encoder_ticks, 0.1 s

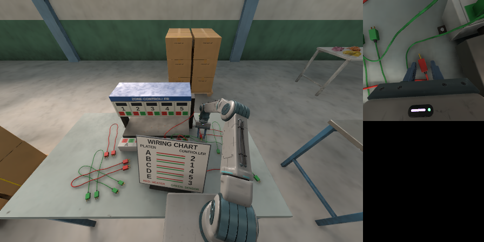R joints 15 68 26 68 -19 76 -158, 594 7 15, -47 10 -88, 20 98 0, 37. Torso joints 603. Base. Camera 5 151 767, 71 1 -70, 1 -100 0
2223,2827,2348,2827,1836,2916,252,37,603,0,0,2048

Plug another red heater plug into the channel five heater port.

2223,2829,2348,2826,1836,2916,252,0,602,0,0,2048
